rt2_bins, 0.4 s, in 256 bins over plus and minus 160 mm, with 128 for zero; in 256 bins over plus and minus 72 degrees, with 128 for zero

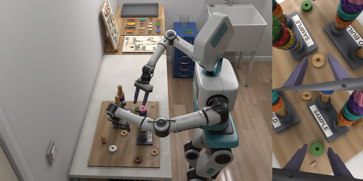R 496 -132 61, 24 29 -93, 77 -63 0, 64. L 582 98 58, -15 -34 -93, -91 41 0, 63. Base. Camera 386 1319 1335, 7 -78 -62, -100 -6 -4

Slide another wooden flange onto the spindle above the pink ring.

0 128 128 128 128 128 128 127 128 128 113 128 128 128 129 128 128 128
